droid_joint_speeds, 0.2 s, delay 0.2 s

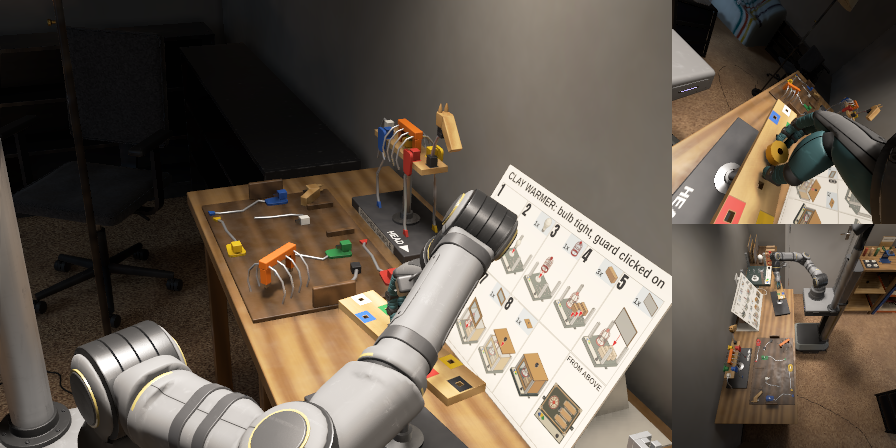R joints 69 84 113 104 -47 88 -47, 402 32 208, -5 2 -100, -3 100 2, 36, tips 13 15 105, 20 64 105, 5 64 105. Torso joints 574. Base. Camera 39 -729 761, 30 85 -44, 94 -33 0

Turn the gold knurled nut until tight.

[-0.56, -0.62, -0.65, -0.62, 0.49, 0.73, -1.89, 0.54, 0.000, 0.000, 0.000, 0.000, 0.000, 0.000, 0.000, 0.000, 0.000, 0.001, 0.000, 0.000, 0.00]
